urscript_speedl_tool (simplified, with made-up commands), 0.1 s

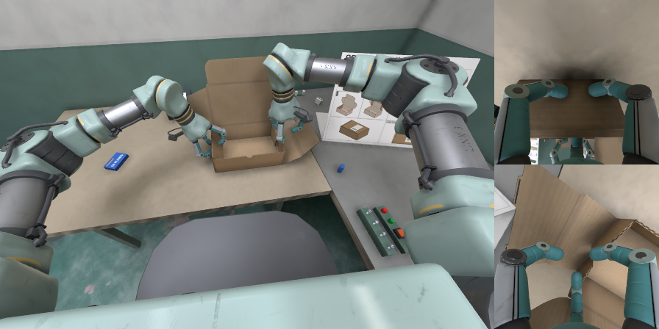R 136 411 458, 21 98 4, -96 22 -15, 43, tips 0 -30 133, 25 15 133, -25 15 133. L -118 454 432, 41 91 7, -58 20 79, 36, tips 0 28 133, 21 -11 131, -24 -13 132. Base. Head -6 52. Camera 482, 0 79 61, 100 0 0

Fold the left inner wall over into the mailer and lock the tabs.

right: speedl(in_tool([0.000, 0.000, 0.000, 0.00, 0.00, 0.00]), a=5)
right: rq_move(174)
right: set_thumb([0.000, 0.000, 0.000])
right: set_index([0.000, 0.000, 0.000])
right: set_middle([0.000, 0.000, 0.000])
left: speedl(in_tool([0.011, 0.005, 0.005, 0.00, 0.00, 0.00]), a=5)
left: rq_move(253)
left: set_thumb([0.000, -0.029, -0.009])
left: set_index([-0.027, 0.015, -0.018])
left: set_middle([0.023, 0.015, -0.016])
set_base([0.000, 0.000, 0.00])
set_head([0.00, 0.00])
